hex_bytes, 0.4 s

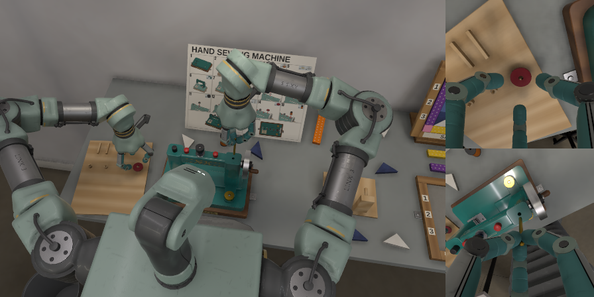R 38 762 551, 0 100 0, 37 0 -93, 0, tips 0 -6 146, 8 5 146, -7 4 146. L -275 984 627, 0 100 -1, 100 0 -5, 45, tips 0 31 146, 26 -15 146, -26 -15 146. Base. Camera 1047, 1 83 56, 100 -1 0

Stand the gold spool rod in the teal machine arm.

7FF801814800800800FFF8007E880F8008008008108127FD7FC800804800800800ADF800800800800800800800800800800800800
